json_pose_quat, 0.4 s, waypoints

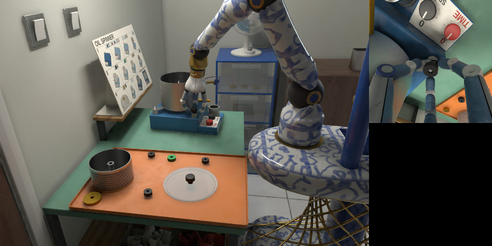R 455 -157 110, 12 -7 -99, -2 100 -7, 34, tips 0 -26 146, 22 13 147, -21 12 146. Base. Camera 280 945 594, 17 -88 -44, -98 -18 -4
{"arm": {"position": [0.455, -0.157, 0.110], "rotation": [0.060, -0.014, 0.997, -0.036], "gripper": 0.034, "thumb": [0.000, -0.026, 0.146], "index": [0.022, 0.013, 0.147], "middle": [-0.021, 0.012, 0.146]}, "base": [0.000, 0.000, 0.000]}

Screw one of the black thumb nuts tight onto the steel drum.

{"arm": {"position": [0.455, -0.158, 0.108], "rotation": [0.062, -0.015, 0.997, -0.034], "gripper": 0.036, "thumb": [0.000, -0.027, 0.147], "index": [0.023, 0.014, 0.147], "middle": [-0.023, 0.013, 0.147]}}
